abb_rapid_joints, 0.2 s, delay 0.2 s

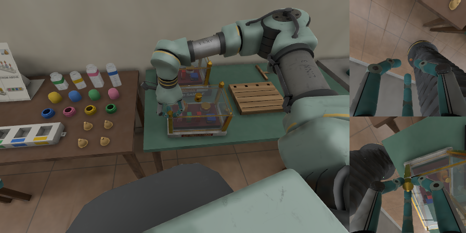R joints 99 33 -107 109 -114 91 -66, 461 -139 173, -1 0 -100, 39 -92 0, 20, tips 0 -17 146, 16 8 146, -16 10 146. L joints 121 78 -107 138 -114 116 -27, 299 345 272, 0 0 -100, 67 -74 0, 34, tips 0 25 146, 21 -13 147, -22 -13 147. Torso joints 409. Base. Camera 94 -25 638, 58 -21 -79, -34 -94 0
T_ROB_R: MoveAbsJ [98.6,33.1,-106.7,109.1,-113.8,91.3,-65.7], vmax, fine, tool0;
T_ROB_R: g_MoveTo 19.6;
T_ROB_R: Set_thumb [0.0,-16.7,146.2];
T_ROB_R: Set_index [15.5,8.4,146.1];
T_ROB_R: Set_middle [-16.4,9.8,146.2];
T_ROB_L: MoveAbsJ [121.2,78.4,-106.6,138.4,-114.3,116.0,-26.7], vmax, fine, tool0;
T_ROB_L: g_MoveTo 34.2;
T_ROB_L: Set_thumb [0.0,25.2,146.3];
T_ROB_L: Set_index [21.5,-12.6,146.8];
T_ROB_L: Set_middle [-21.8,-12.9,146.7];
Set_torso [409.2];
Set_base [0.0,0.0,0.0];

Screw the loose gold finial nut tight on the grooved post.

T_ROB_R: MoveAbsJ [93.4,34.2,-99.3,109.3,-119.9,98.7,-6.4], vmax, fine, tool0;
T_ROB_R: g_MoveTo 4.1;
T_ROB_R: Set_thumb [0.0,-6.1,141.6];
T_ROB_R: Set_index [0.1,1.4,138.6];
T_ROB_R: Set_middle [-2.9,0.8,138.7];
T_ROB_L: MoveAbsJ [121.2,78.4,-106.6,138.5,-114.3,116.0,-26.7], vmax, fine, tool0;
T_ROB_L: Set_thumb [0.0,25.3,146.2];
T_ROB_L: Set_index [21.4,-12.6,146.9];
T_ROB_L: Set_middle [-21.7,-12.9,146.7];
Set_base [0.0,0.2,0.0];
